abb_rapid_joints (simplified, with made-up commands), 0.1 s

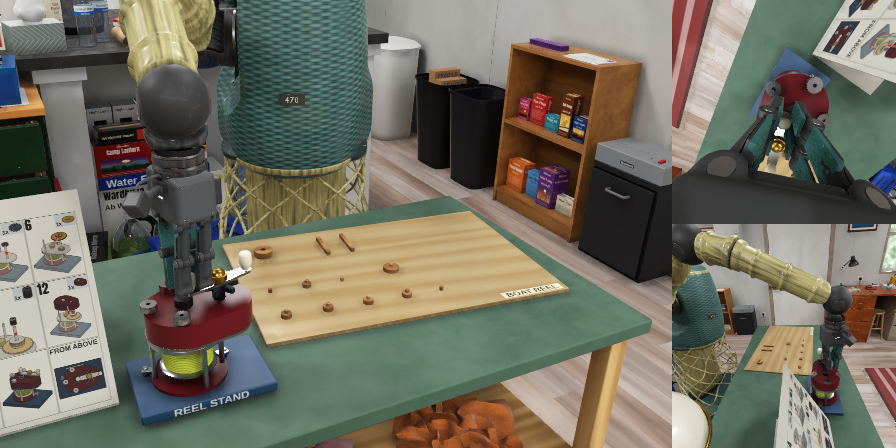R joints 123 4 21 61 -22 -65 70, 960 -114 186, 1 0 -100, -78 -62 -1, 14. Torso joints 548. Camera 1755 49 631, -91 3 -42, 3 100 2
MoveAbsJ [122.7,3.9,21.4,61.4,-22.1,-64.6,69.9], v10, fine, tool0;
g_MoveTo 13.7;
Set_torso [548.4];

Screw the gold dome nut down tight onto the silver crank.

MoveAbsJ [123.6,3.5,19.7,62.6,-20.5,-64.4,75.7], v80, fine, tool0;
g_MoveTo 6.3;
